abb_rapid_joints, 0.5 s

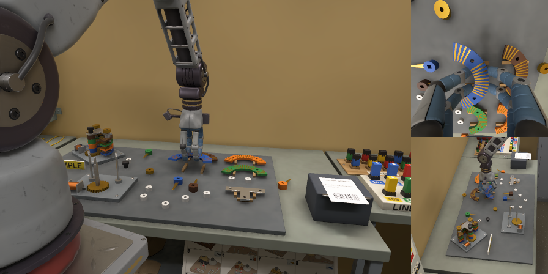R joints -5 51 94 0 36 -10, 834 55 60, -1 0 -100, 97 25 -1, 25, tips 18 -20 146, 18 21 146, -18 21 146, -18 -20 146. Torso joints 498. Base. Camera 84 -312 388, 87 38 -31, 40 -92 1
MoveAbsJ [-5.2,50.9,93.7,0.2,35.9,-9.6], vmax, fine, tool0;
g_MoveTo 25.5;
Set_thumb [18.2,-20.4,146.3];
Set_index [18.4,21.0,146.3];
Set_middle [-18.4,21.0,146.1];
Set_ring [-18.4,-20.4,145.8];
Set_torso [498.3];
Set_base [0.0,0.0,0.0];

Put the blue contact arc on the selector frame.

MoveAbsJ [-14.1,39.3,108.0,0.4,33.3,-0.8], vmax, fine, tool0;
g_MoveTo 10.5;
Set_thumb [18.5,-11.4,143.4];
Set_index [18.4,6.8,141.5];
Set_middle [-18.4,8.5,141.6];
Set_ring [-18.4,-8.6,141.9];
Set_base [0.0,0.1,0.0];
